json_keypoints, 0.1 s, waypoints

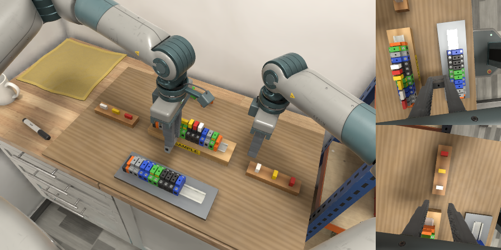R 600 -229 141, 0 0 -100, -100 -7 0, 44. L 489 -25 167, 0 1 -100, -100 -10 0, 25. Base. Camera 120 -258 748, 57 29 -77, 49 -87 4
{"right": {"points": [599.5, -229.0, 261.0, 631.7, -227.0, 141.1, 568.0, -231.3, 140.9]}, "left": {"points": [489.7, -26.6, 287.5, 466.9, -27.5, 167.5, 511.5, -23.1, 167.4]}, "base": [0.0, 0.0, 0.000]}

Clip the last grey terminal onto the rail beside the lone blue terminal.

{"right": {"points": [599.7, -228.3, 261.1, 631.7, -226.6, 141.2, 568.1, -230.9, 141.1]}, "left": {"points": [437.3, -108.1, 262.6, 426.8, -108.7, 142.6, 446.7, -106.4, 142.6]}, "base": [0.2, 0.2, 0.000]}
